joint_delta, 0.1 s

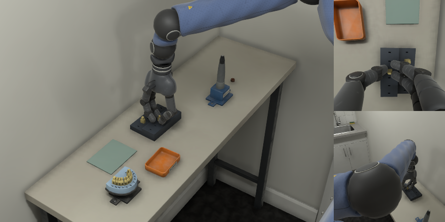R joints 113 23 -116 92 -69 22 150, 836 -72 56, 1 8 -100, 99 15 2, 7, tips 0 -15 177, 15 12 177, -15 15 178. Torso joints 571. Base. Camera -181 795 1126, 59 -52 -62, -67 -75 0

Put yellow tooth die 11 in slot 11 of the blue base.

R502500501500498502500493t500502499i500500500m500495498 B500500500
